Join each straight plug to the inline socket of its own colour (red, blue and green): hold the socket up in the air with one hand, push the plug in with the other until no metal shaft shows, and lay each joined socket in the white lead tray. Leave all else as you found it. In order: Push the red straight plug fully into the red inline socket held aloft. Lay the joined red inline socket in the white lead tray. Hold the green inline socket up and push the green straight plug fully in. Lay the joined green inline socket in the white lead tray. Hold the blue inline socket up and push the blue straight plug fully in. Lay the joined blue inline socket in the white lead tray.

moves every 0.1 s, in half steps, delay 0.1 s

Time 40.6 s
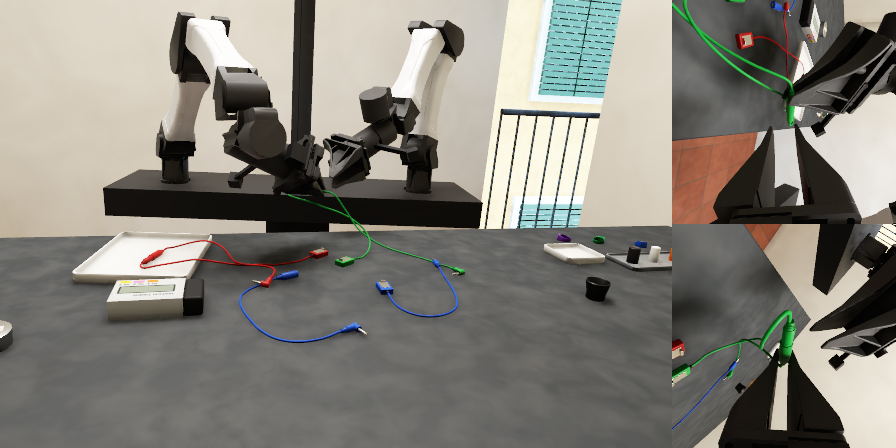C517 R498551468581550532517428568010 L502548477433546442474412460021

R406514411472548547500 L566500467544444521500
R398510413473550545500 L566496473542444523500
R389502417473550545500 L566496481540442522500
R381494423473552545500 L567492488540440522500
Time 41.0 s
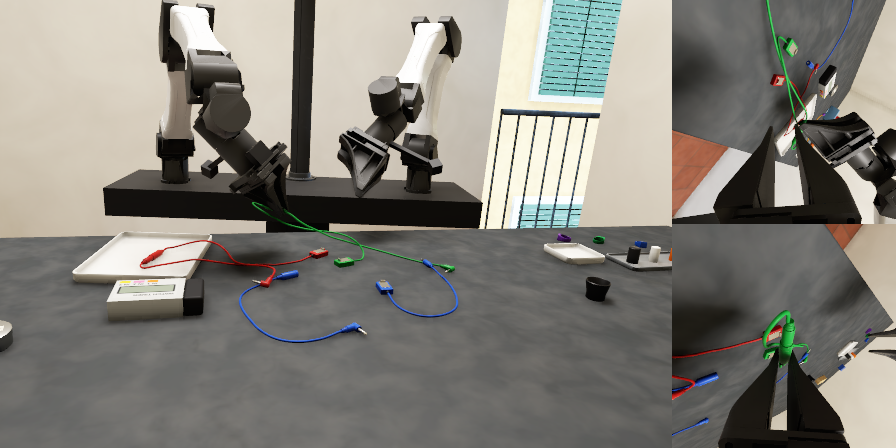C517 R480556452565576499557452567010 L515550472448558437505428430021

R375486428473554543500 L565488493537440524500
R371482438474552541500 L566484500536440523500
R375484447475548535500 L565482505532438522500
R380492458478542530500 L564478509532436522500
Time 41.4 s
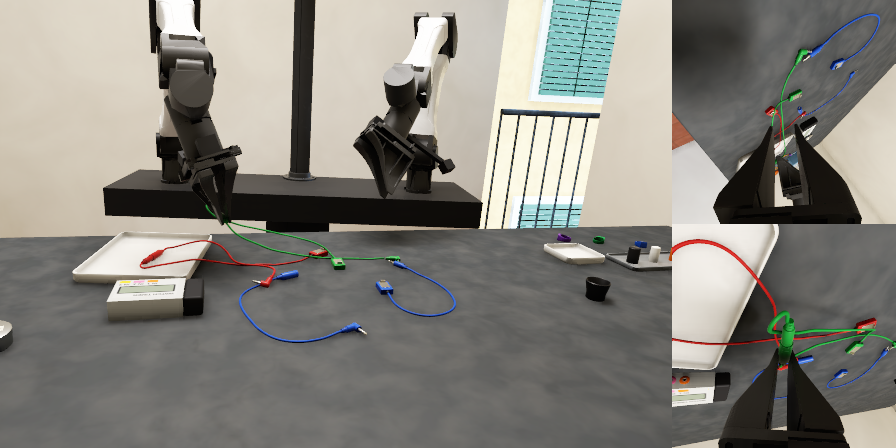C517 R456557438533589468587485548010 L527550471464568437544453424021

R392512469485530521500 L560474515529436524500
R406528479488520514500 L557470518527434523500
R424540490 L554468523525434523500
R441544496495504503500 L552464525523434522500
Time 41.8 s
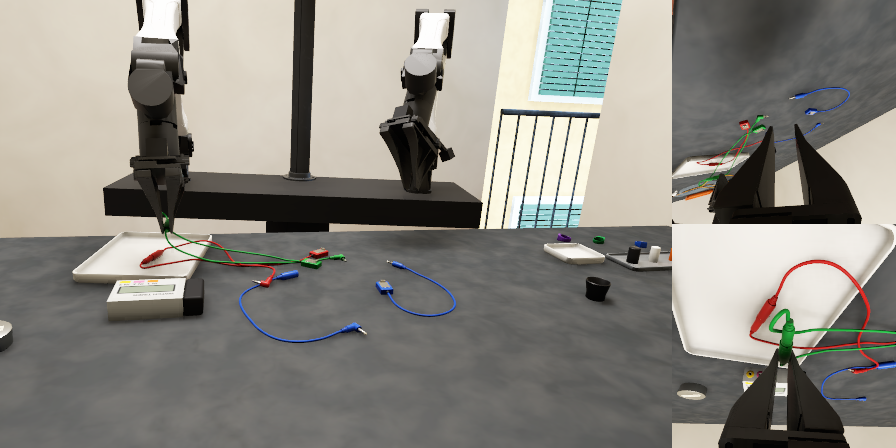C517 R435560432510589455596503529010 L539547475479577440579477444021

R458536496 L547464526518440519500
R470530497 L540466522515446516500
R480528499 L529472517512458511500
R484526504 L520478511506472508500
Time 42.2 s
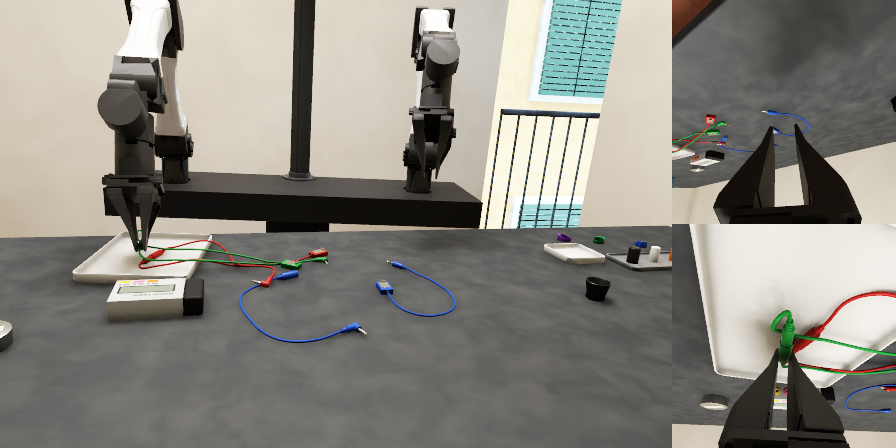C517 R427567431509587452596505527010 L548542480492584447598496479021

R490522506 L511486505503484503500
hold
R495516505 L504492499
hold
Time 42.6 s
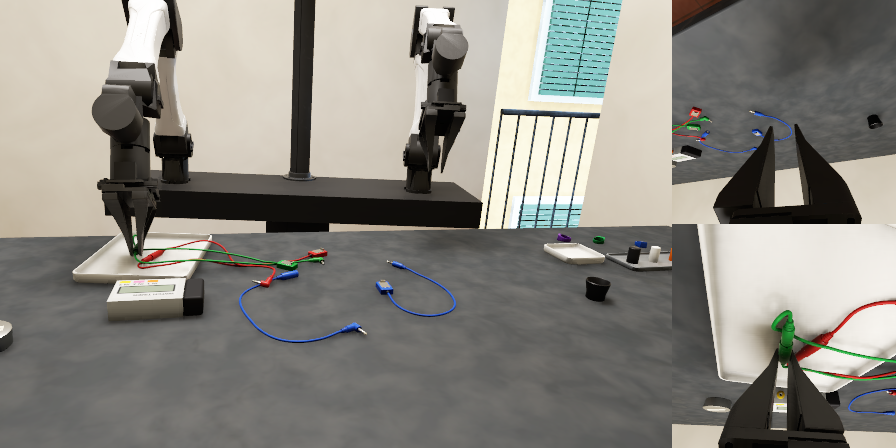C517 R425568431509587452596505526010 L550540482496586449600499491021

R495514505504500501510
R497514505504500501506
hold
hold
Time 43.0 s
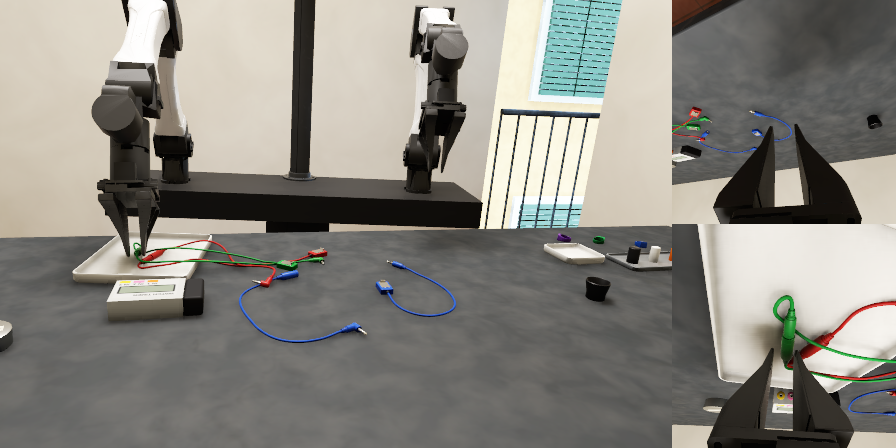C517 R425569431508587452596505526016 L550540482496586449600500491021

L501494496498500500507
R497502505 L496490484498502501500
R497490505 L489484469498508501500
R495464505 L473478444498516501500
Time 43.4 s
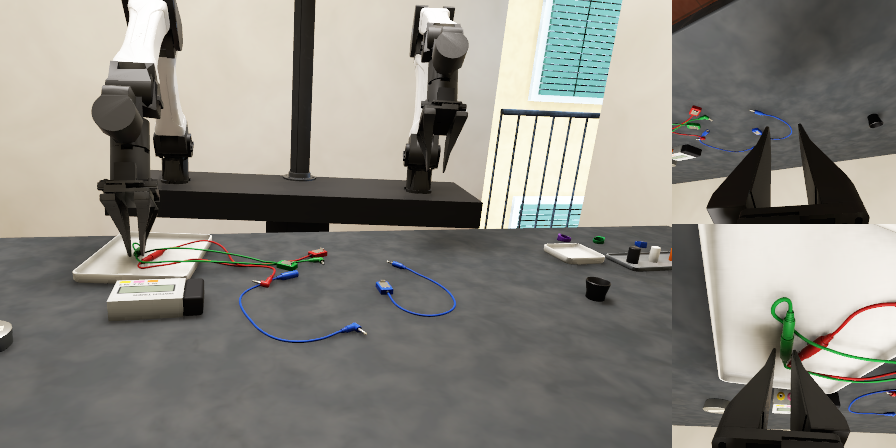C517 R425569431508588453596505526016 L549539481495586449599500490028

R500436502500500500511 L457476424498524501500
R515420499499506498500 L435478404498532501500
R529422499499514496500 L421484394498536501500
R549442500501522496500 L409492391497540503500
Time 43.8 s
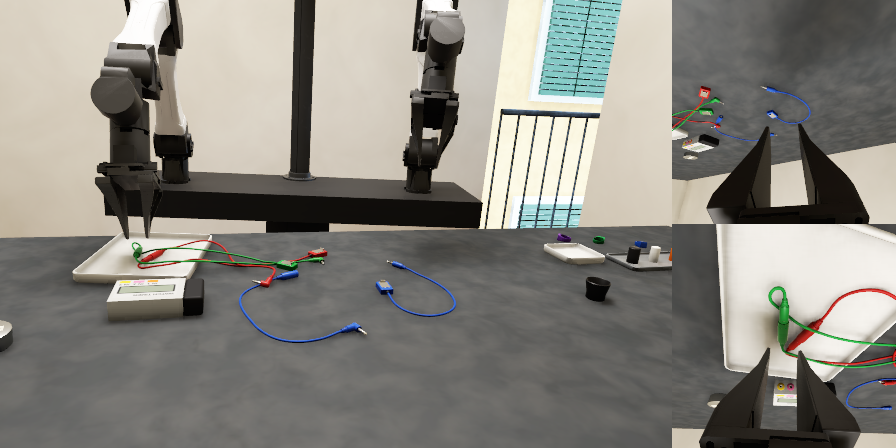C517 R426560433507589456597504524027 L540535465486585449596500474028

R563466503505526495500 L406504397497540503500
R561486503505524495500 L400516403497540503500
R547504501505518497500 L395526408498540501500
R524514504506512501500 L391534416498538501500
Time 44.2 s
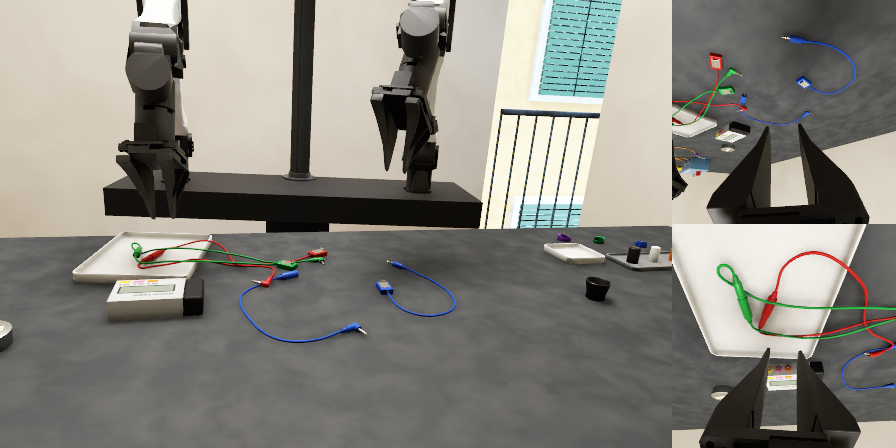C517 R437554434504590457600500509027 L523535445471583452586501450028

L387544423497538503500
R504508501 L387556439499538504500
R502504499500500500500 L389566450497538503500
L400574463498532501500
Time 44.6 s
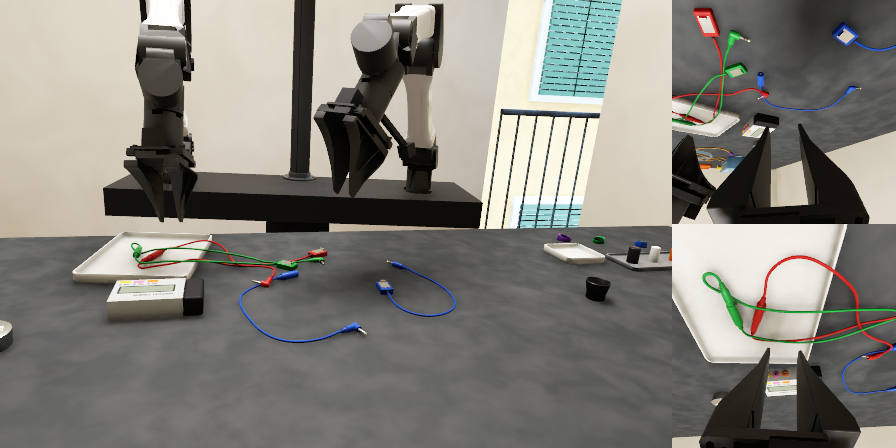C517 R439555435502591459600500505027 L502543429458581458571500430028

L414578471500526502500
L439576479500518502500
L460568486
L475552492498506501500
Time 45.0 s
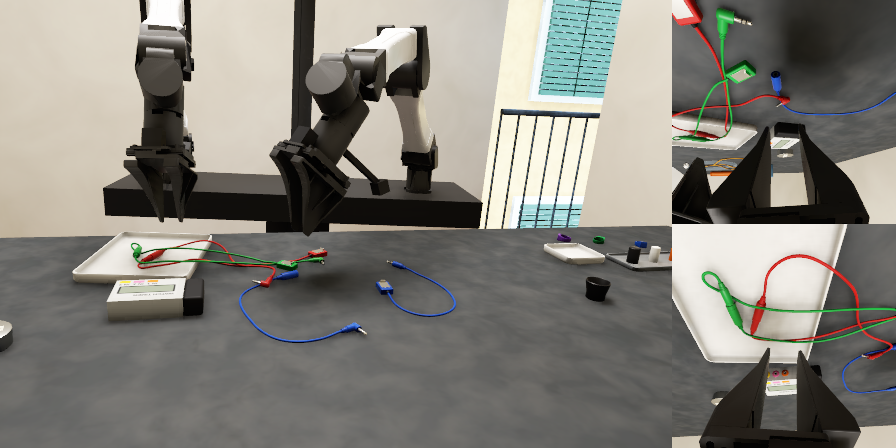C517 R439555434502591458600500506027 L488556424452580464561500420028

L486540497
L493532504
L494528507
hold
